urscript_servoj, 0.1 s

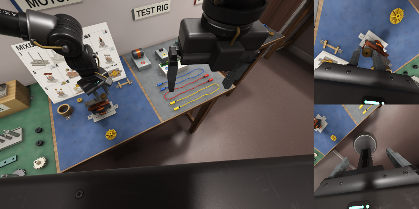R joints 137 21 -82 134 -71 47 -144, 299 -108 404, 0 0 -100, 0 -100 0, 110. L joints 110 26 -126 111 -59 7 -144, 491 217 126, 0 0 -100, -71 71 0, 34. Torso joints 792. Base. Camera 119 -5 621, 52 -4 -85, -7 -100 0
servoj([2.3884, 0.3587, -1.4255, 2.3440, -1.2321, 0.8251, -2.5161]) # right
rq_move(0) # right
servoj([1.9145, 0.4566, -2.1947, 1.9418, -1.0334, 0.1247, -2.5053]) # left
rq_move(175) # left
set_torso([0.792])
set_base([0.000, 0.000, 0.0000])

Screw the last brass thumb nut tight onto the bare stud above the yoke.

servoj([1.9444, 0.4780, -2.1691, 1.9494, -1.0676, 0.1580, -2.3466]) # left
set_base([0.000, 0.000, 0.0001])
